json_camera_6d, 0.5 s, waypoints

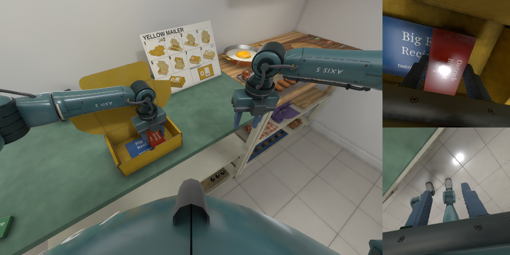R 174 -11 506, 1 67 74, 100 -3 2, 50. L -145 38 623, 0 67 74, 82 -42 39, 57. Base. Head 0 48. Camera 520, 0 -67 -74
{"right": {"position": [0.174, -0.011, 0.506], "rotation": [-0.037, -0.740, 0.671, 0.999, -0.032, 0.021], "gripper": 0.050}, "left": {"position": [-0.145, 0.038, 0.623], "rotation": [-0.573, -0.606, 0.552, 0.820, -0.424, 0.385], "gripper": 0.057}, "base": [0.000, 0.000, 0.000], "head": [0.000, 0.837]}

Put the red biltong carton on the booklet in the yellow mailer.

{"right": {"position": [0.174, -0.011, 0.506], "rotation": [-0.037, -0.740, 0.671, 0.999, -0.032, 0.021], "gripper": 0.050}, "left": {"position": [-0.145, 0.043, 0.629], "rotation": [-0.573, -0.607, 0.551, 0.820, -0.425, 0.384], "gripper": 0.072}, "base": [0.000, 0.000, 0.000], "head": [-0.001, 0.835]}
